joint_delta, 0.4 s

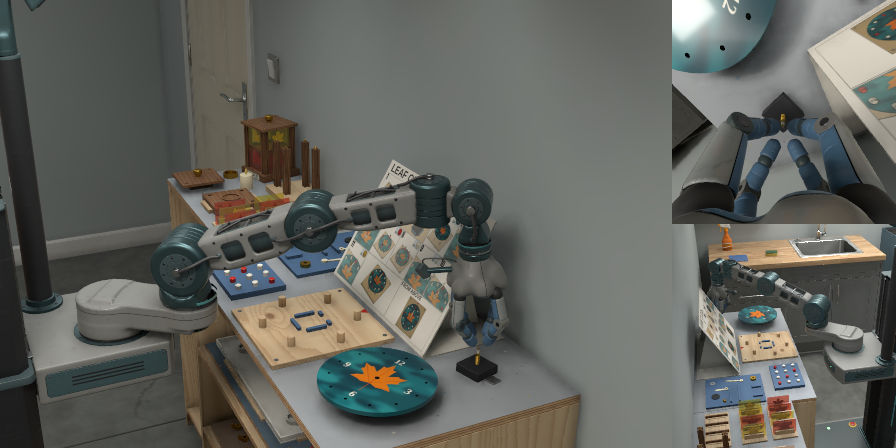R joints 37 -4 62 25 5 87 -52, 657 -410 72, 9 -6 -99, 97 25 7, 22, tips 0 -20 157, 20 0 157, 0 20 157, -20 0 157. Torso joints 585. Base. Camera -187 -1594 871, 39 84 -38, 91 -42 0

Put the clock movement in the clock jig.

R543450474606470420541501t500500500i500500500m500500500r500500500 B500500500
